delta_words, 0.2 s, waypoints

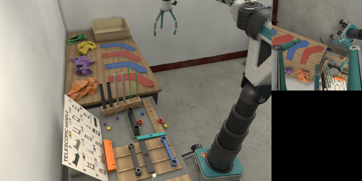R 183 542 1249, 0 100 0, 10 0 -100, 135, tips 0 -73 200, 64 37 200, -64 37 200. Base. Camera 951, -1 65 76, 100 2 0

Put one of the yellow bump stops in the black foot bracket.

R tipaway 0 close 19t500511500i491494500m509494500
